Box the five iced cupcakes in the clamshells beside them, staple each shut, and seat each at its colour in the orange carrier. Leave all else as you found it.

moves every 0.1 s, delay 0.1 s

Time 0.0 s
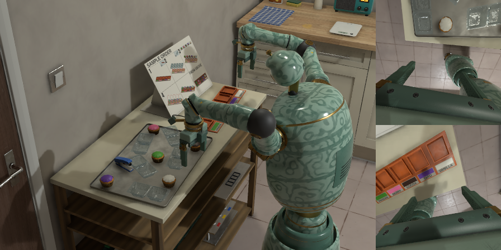C532 R570780828501600501559499581110e638742812 L501771632500600500558500582110e554704584

hold
R501496499 L501496499e502494502
R501488499e501488497 L502489499e505484504
R501481499e501480495 L502482499e505476504
R501481499e501479495 L501482499e501476502
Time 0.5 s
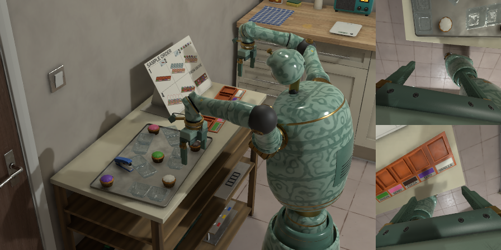C532 R570777828501600501559499581110e638740811 L501768632500600500558500582110e555701585

R500487500e500485496 L499487500e499482502
R499496501e499494498 L498496501e498491502
hold
R500501501
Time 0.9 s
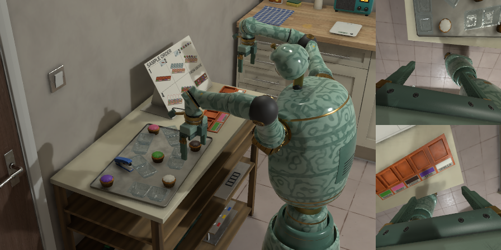C532 R570773828501600500559499581110e638733810 L501764632500600500558500582110e555694586

hold
hold
L501499500
B503500502
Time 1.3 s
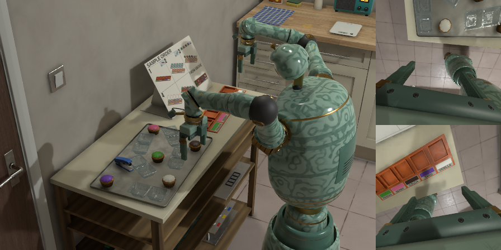C532 R570773828501600500559499581110e638733810 L501764632500600500558500582110e555694586

B507500505
B512500509
R499500500 B516500512
B520501514
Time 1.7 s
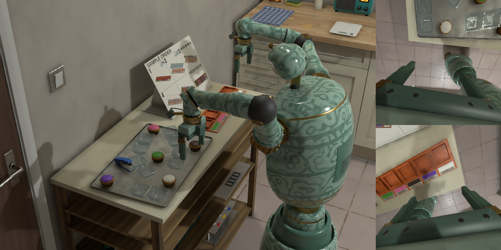C532 R564773829501600501557499582110e634733812 L499764632500600500556500583110e554694586

B523501516
B525500518
B526500519
B526501519
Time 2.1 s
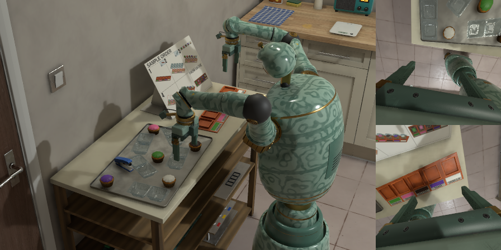C532 R548773831501600501553499585110e620733817 L492764631500600500552500585110e550694588

B526501518
B525501518
B523500516
B519500514
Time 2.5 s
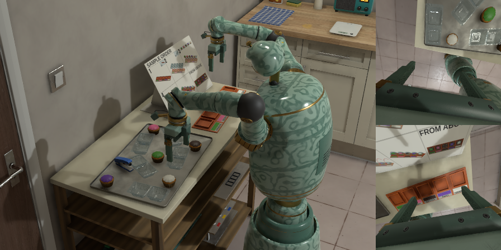C532 R531773833501600501549499587110e602733823 L486764630500600500548500588110e545694591

B516500512
B512500509
B507500505
hold
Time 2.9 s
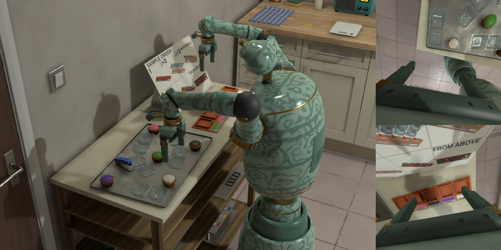C532 R521773834501600501546499589110e591733826 L482764629500600500545500589110e543694592

hold
hold
hold
hold
